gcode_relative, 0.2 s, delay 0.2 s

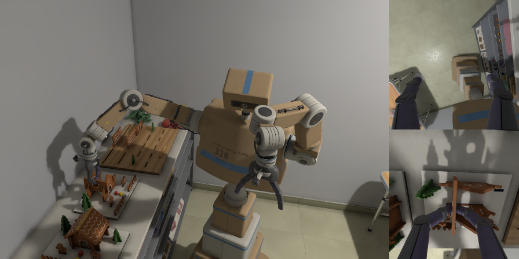R 380 -594 127, -2 -1 -100, -96 -29 2, 1, tips 0 -9 145, 0 8 146. L 399 187 401, 0 0 -100, 0 -100 0, 126, tips 0 75 146, 0 -74 147. Base. Camera 1151 321 1094, -77 -39 -51, -47 88 3

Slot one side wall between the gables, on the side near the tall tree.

T1 G91 G1 X0.7 Y-0.1 Z-10.0 A0.0 B0.0 C0.0 S0.0
